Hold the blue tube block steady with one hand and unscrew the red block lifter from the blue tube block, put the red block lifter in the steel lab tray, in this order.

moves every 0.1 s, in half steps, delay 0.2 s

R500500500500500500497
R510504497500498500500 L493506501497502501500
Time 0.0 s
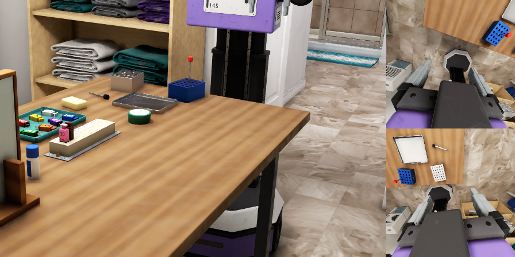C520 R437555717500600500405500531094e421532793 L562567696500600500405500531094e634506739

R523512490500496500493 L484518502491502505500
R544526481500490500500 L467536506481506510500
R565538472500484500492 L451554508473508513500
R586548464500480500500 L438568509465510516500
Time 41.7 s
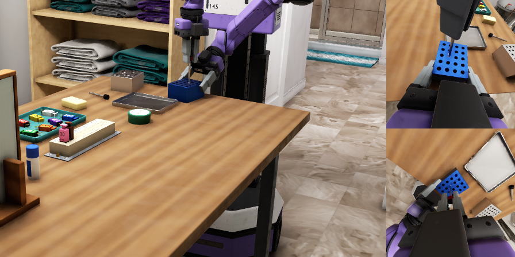C520 R503605688500600500416500445015e453553755 L505627694451553431418500558075e586536714

R500498500500356500500
R500498500500354500500
R500498500499354502500
R500498500499354502500
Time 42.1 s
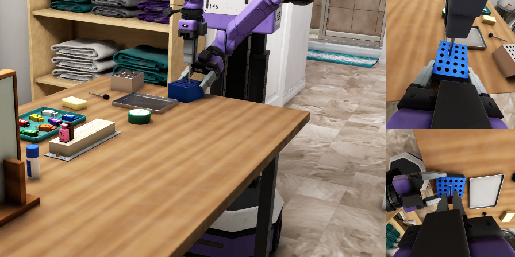C520 R503605688500600500480500402015e453549755 L505627694451553431418500558075e586536714

R500498500499354502500
R500498500500354500500
R500498500500352500500
R500498500500352500500
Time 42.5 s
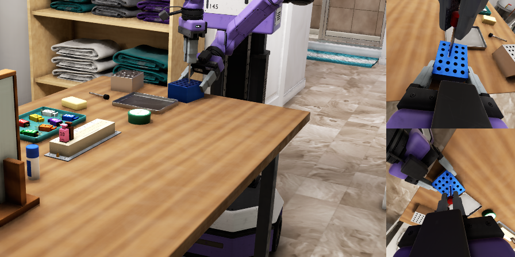C520 R503605688500600500559500419015e453546755 L505627694451553431418500558075e586536714

R500496500500352500500
R500496500500354500500
R500496500500354500500
R500496500500354500500
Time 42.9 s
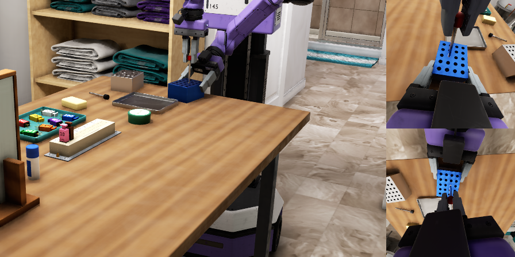C520 R503605688500600500599500490015e454543755 L505627694451553431418500558075e586536714

R500496500500354500500
R500496500500354500500
R500496500500354500500
R500496500500352500500
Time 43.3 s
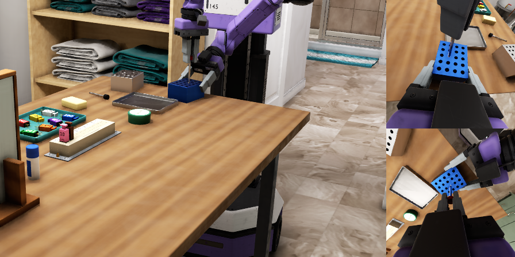C520 R503605688500600500575500566015e454541756 L505627694451553431418500558075e586536714

R499496502500352500500
R501496503500352500500
R499496502500354500500
R500494500500354500500
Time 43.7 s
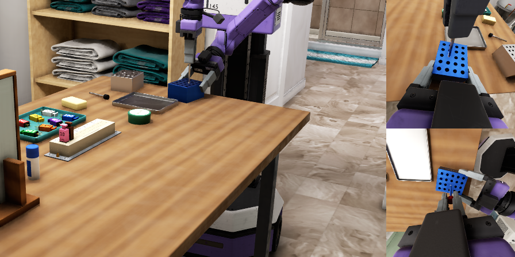C520 R503605688500600500501500600015e455539756 L505627694451553431418500558075e586536714

R500494500500354500500
R502494501500354500500
R502494501500354500500
R502494501500360500500
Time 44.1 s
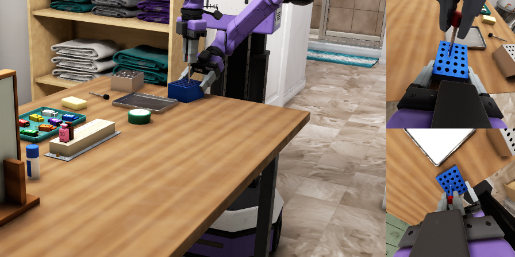C520 R503605688500600500427500568015e455538756 L505627694451553431419500558075e586536714

R500494500500400500500
R499494502500444500500
hold
hold
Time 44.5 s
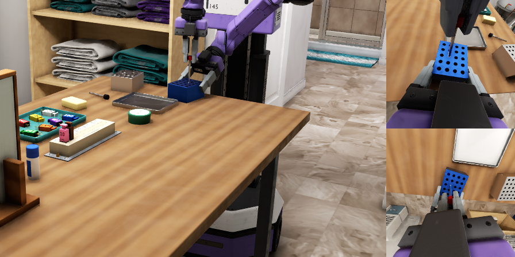C520 R503605688500600500400500503015e456537756 L505627694451553431418500558075e586536714

hold
hold
R502496501500500500513
R502500501500508500500
R501502503500546500500
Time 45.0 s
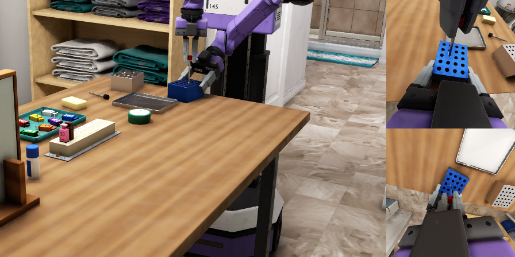C520 R503605688500600500400500499015e456537756 L505627694451553431419500558075e586536714

R499506502500592500500
R499502502500628500500
R500500500500642500500
R500500500500646500500
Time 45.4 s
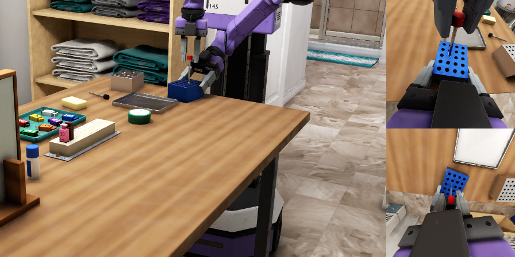C520 R503605688500600500404500528028e455537756 L505627694451553431419500558075e586536714

R500500500500646500500e494514498
R500500500500646500500
R500500500498646499500
R499500502498646499500
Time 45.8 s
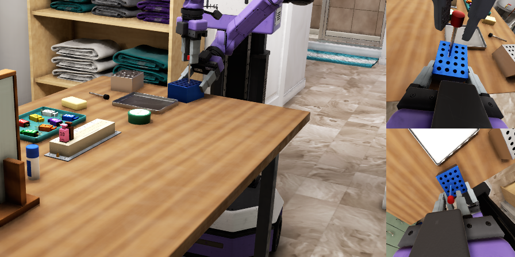C520 R504605688500600500455500589028e455539756 L505627694451553431418500558075e586536714

R500500500498648499500
R502500501500648500500
R500500500500648500500
R500500500500646500500
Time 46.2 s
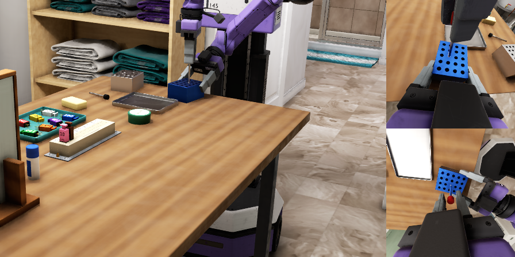C520 R503605688500600500536500593028e454541756 L505627694451553431418500558075e586536714

R500498500500646500500
R500498500500646500500
R499500502500646500500
R501500503498646499500
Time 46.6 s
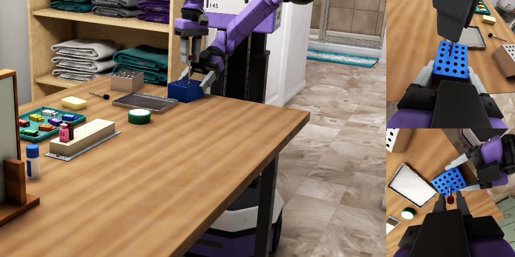C520 R503605688500600500593500536028e454542755 L505627694451553431418500558075e586536714

R500500500498646499500
R500500500500648500500
R500500500500648500500e496522500
R500500500500648500500
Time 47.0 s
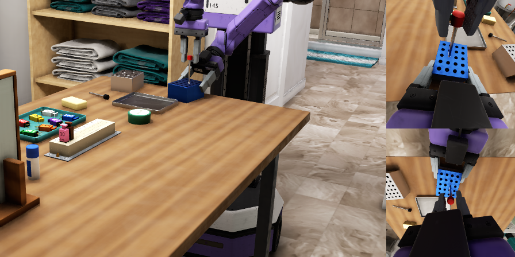C520 R504605688500600500589500455028e453544755 L505627694451553431418500558075e586536714

R500498500500646500500
R500500500500646500500
R499500502500646500500
R500500500500646500500
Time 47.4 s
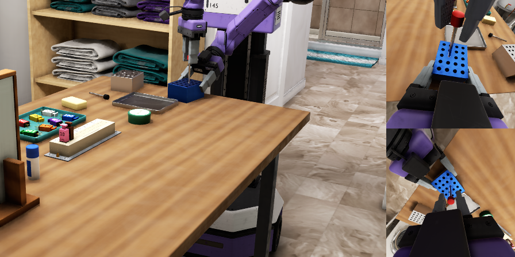C520 R503605688500600500526500404028e453548755 L505627694451553431418500558075e586536714

R499500502500646500500
R502500501498648499500
R501500503500640500500
R500498500498600499500
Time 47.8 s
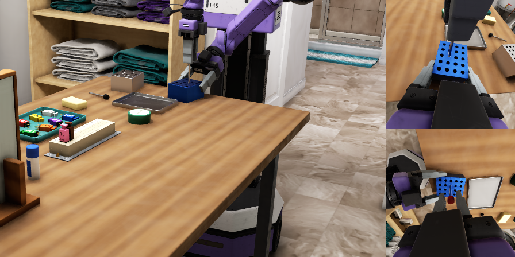C520 R503605688500600500447500415028e453551755 L505627694451553431418500558075e586536714

R500500500500556500500
hold
R500500500500504500472
hold
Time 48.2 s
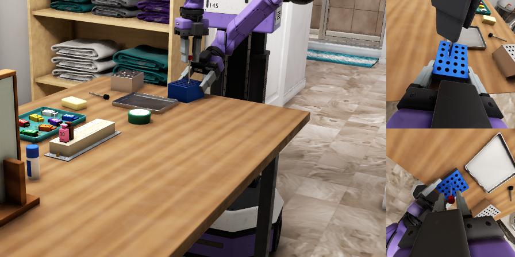C520 R503605689500600500410500456028e453553755 L505627694451553431418500558075e586536714

hold
hold
R502500501500492500500
R502500501500454500500
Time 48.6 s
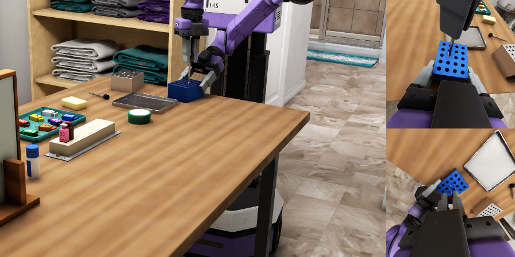C520 R503605688500600500410500456015e452553755 L505627694451553431418500558075e586536714

R501500503500408500500
R499498502500374500500
R499498502500358500500
R500498500502356501500
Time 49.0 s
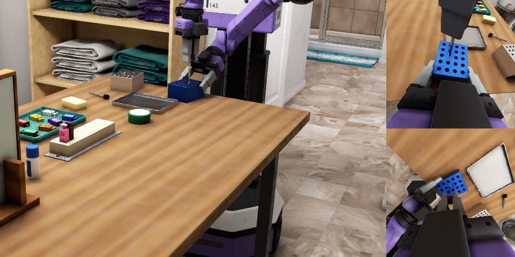C520 R503605688500600500434500425015e452551755 L505627694451553431418500558075e586536714

R500498500499354502500
R500498500499354502500
R500498500499352502500
R500498500499352502500
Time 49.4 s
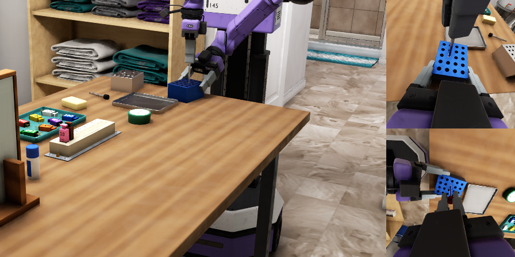C520 R503605688500600500510500401015e453548755 L505627694451553431418500558075e586536714

R500498500499354502500
R500498500500354500500
R500498500500354500500
R500498500500354500500
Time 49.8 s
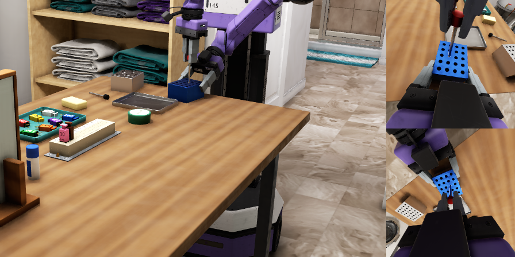C520 R503605689500600500581500441015e453545755 L505627694451553431418500558075e586536714

R500496500500354500500
R500496500500354500500
R500496500500352500500
R500496500500352500500
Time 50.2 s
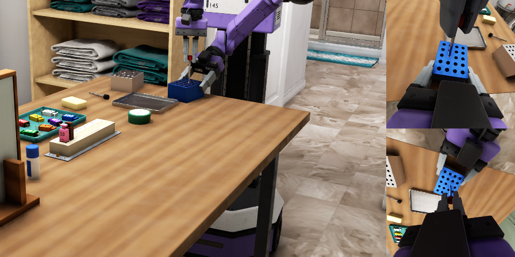C520 R503605689500600500598500520015e454542756 L505627694451553431418500558075e586536714

R502496501499354502500
R502496501500354500500
R502496501500354500500
R502496501500354500500
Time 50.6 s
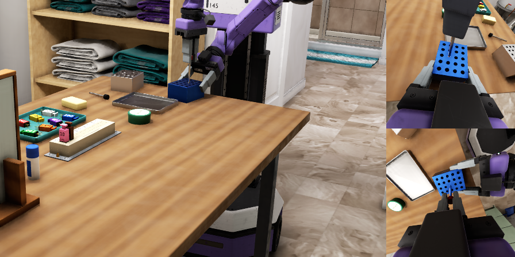C520 R503605688500600500551500586015e454540756 L505627694451553431418500558075e586536714

R502496501500352500500
R502496501500352500500
R502496501500352500500
R502494501500354500500
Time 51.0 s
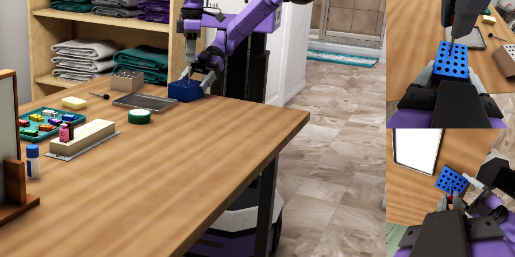C520 R503605688500600500471500596015e455538756 L505627694451553431418500558075e586536714

R502494501500354500500
R502494501500354500500
R500494500500362500500
R500494500500400500500
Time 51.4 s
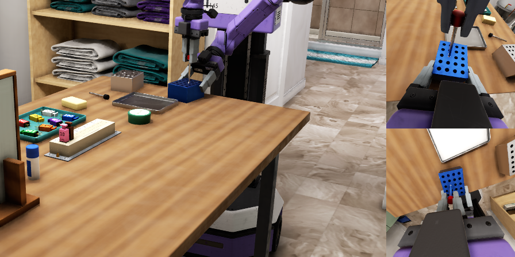C520 R503605688500600500409500542015e455537756 L505627694451553431418500558075e586536714

R499494502500444500500
hold
hold
hold
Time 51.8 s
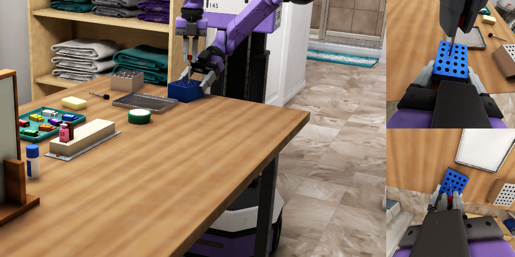C520 R503605688500600500400500500015e456536756 L505627694451553431419500558075e586536714

hold
R502498501500500500513
R502500501500508500500
R501502503500546500500e496512499
R499504502500592500500
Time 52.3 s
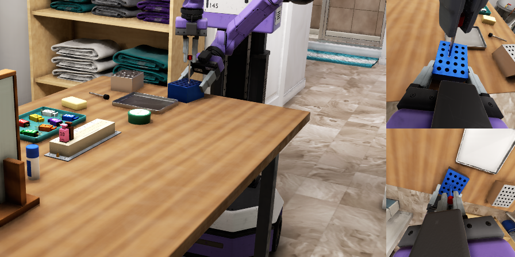C520 R504604688500600500400500499028e456536756 L505627694451553431419500558075e586536714

R497502501500628500500
R500500500500642500500
R500500500500646500500
R502500501500646500500
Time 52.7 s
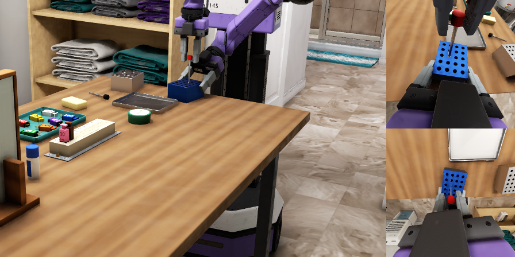C520 R503605689500600500412500547028e455538756 L505627694451553431419500558075e586536714

R500500500500646500500
R499500502498646499500
R500500500498646499500
R500500500498646499500
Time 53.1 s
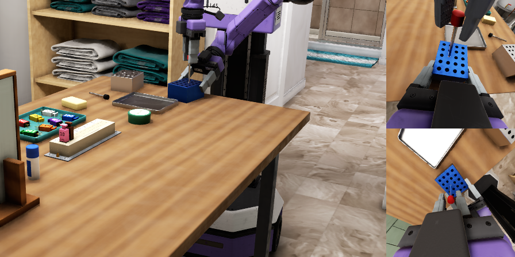C520 R504605688500600500475500597028e455539756 L505627694451553431418500558075e586536714

R500500500500648500500
R500500500500648500500
R499500502500648500500
R502500501498646499500
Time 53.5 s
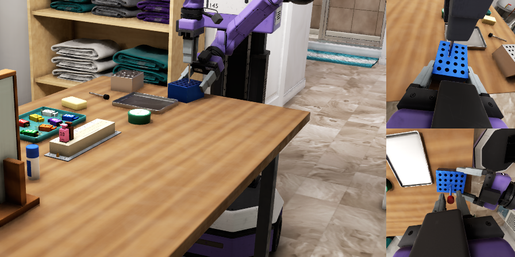C520 R503605688500600500555500583028e454541756 L505627694451553431418500558075e586536714

R500498500498646499500
R500500500498646499500
R499500502501646498500
R499500502500646500500
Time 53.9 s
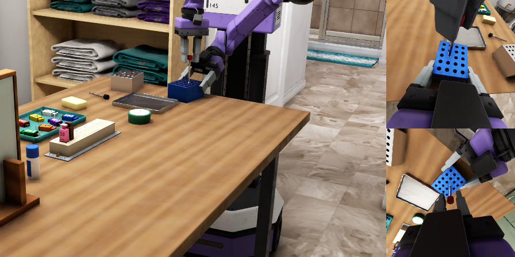C520 R504605688500600500599500515028e454542756 L505627694451553431418500558075e586536714

R500500500500646500500
R500500500500648500500e496520500
R500500500500648500500
R500500500500648500500
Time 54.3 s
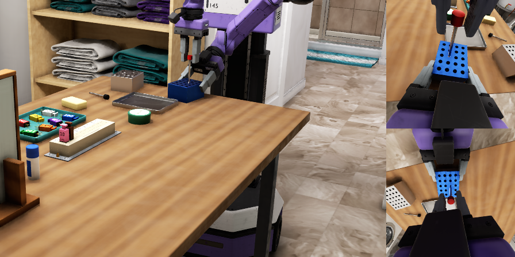C520 R503605688500600500578500437028e453545755 L505627694451553431418500558075e586536714

R500500500500646500500
R500500500500646500500
R499500502500646500500
R500500500498646499500
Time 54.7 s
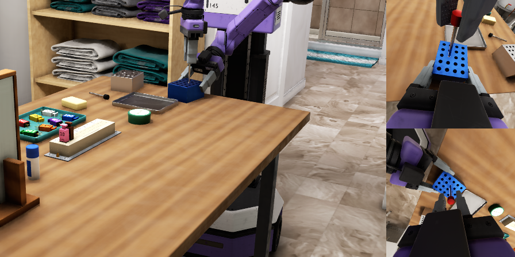C520 R504605688500600500505500400028e453548755 L505627694451553431418500558075e586536714

R499500502498646499500
R500498500498638499500
R499500502501600498500
R500500500500556500500
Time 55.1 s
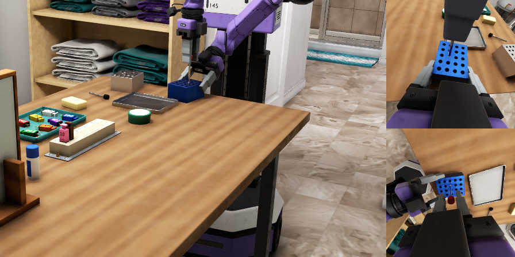C520 R503605689500600500430500429028e452551755 L505627694451553431418500558075e586536714

hold
R500498500500504500472
hold
hold
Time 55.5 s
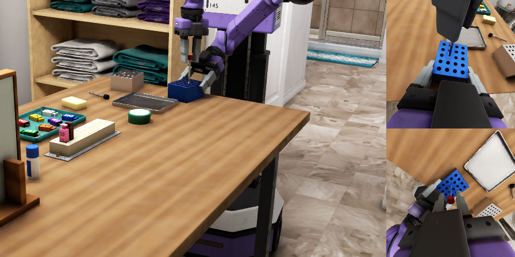C520 R503605688500600500410500457028e452552755 L505627694451553431418500558075e586536714

hold
R502498501500492500500
R502498501500454500500
R502498501500410500500
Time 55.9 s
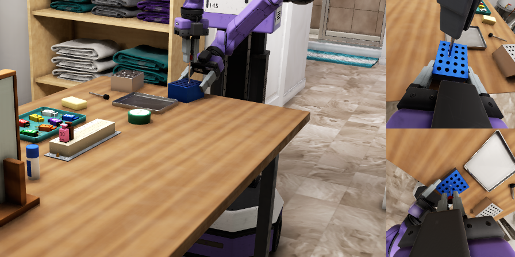C520 R503605688500600500410500456015e452552755 L505627694451553431418500558075e586536714

R502498501500374500500
R500498500500358500500
R500498500500354500500
R500496500499354502500
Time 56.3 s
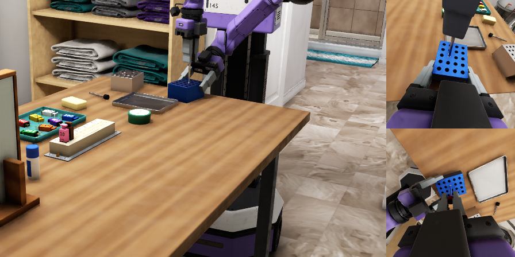C520 R503605688500600500450500413015e452550755 L505627694451553431418500558075e586536714

R500496500499354502500
R500496500499352502500
R500496500499352502500
R500496500499354502500
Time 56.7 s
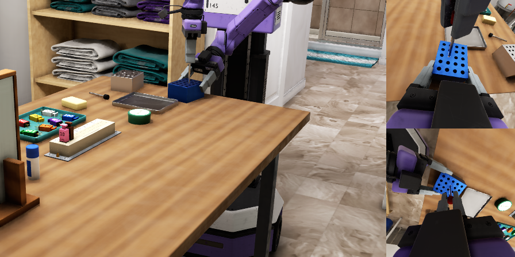C520 R503605688500600500531500405015e453546755 L505627694451553431418500558075e586536714

R500496500499354502500
R500494500500354500500e502490501
R500494500500352500500
R500494500500354500500
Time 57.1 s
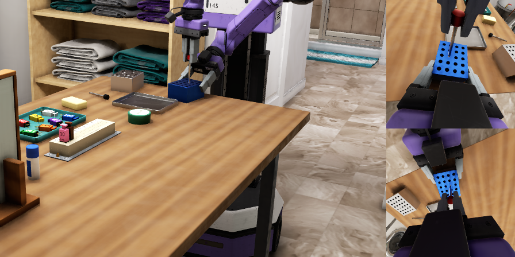C520 R503605688500600500591500459015e453544755 L505627694451553431418500558075e586536714

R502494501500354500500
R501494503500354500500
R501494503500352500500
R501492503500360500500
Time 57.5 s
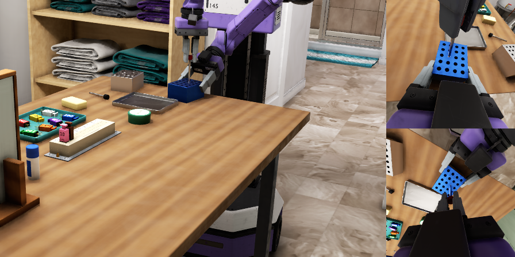C520 R503605688500600500592500540015e454542756 L505627694451553431418500558075e586536714

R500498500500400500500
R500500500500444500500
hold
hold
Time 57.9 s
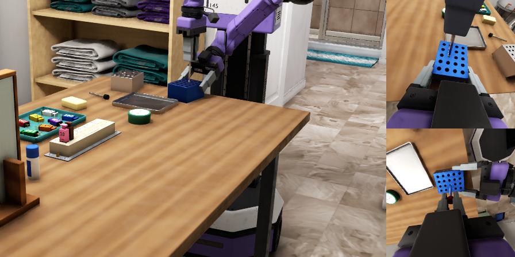C520 R504604688500600500550500586016e454540756 L505627694451553431418500558075e586536714

hold
hold
R500484500
R496468499
R484460487497500492500
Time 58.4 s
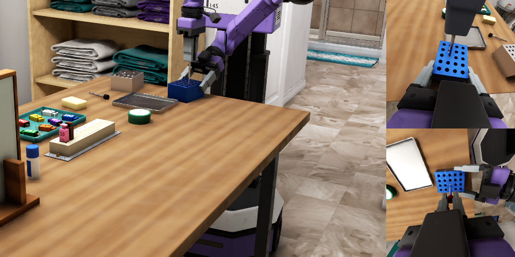C520 R504604688500600500548500588015e454540756 L505627694451553431418500558075e586536714

R468464472492500484500 L500500500500500500519
R449484456485500472500
R433504443481502467500 L501498503
R425520435479502461500 L507488509
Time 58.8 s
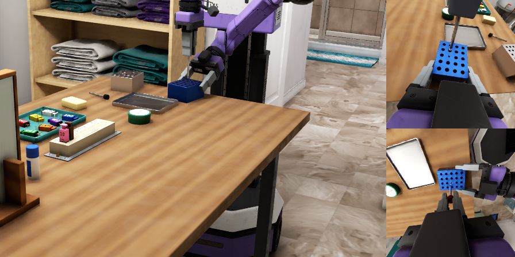C520 R501598686505600497548500588015e451539758 L505627694451553431418500558094e586536714

R422528432479500461500 L515476521
R426538433478500463500 L528458537
R430548439480500468500 L542446551
R437556447483502474500 L559430552
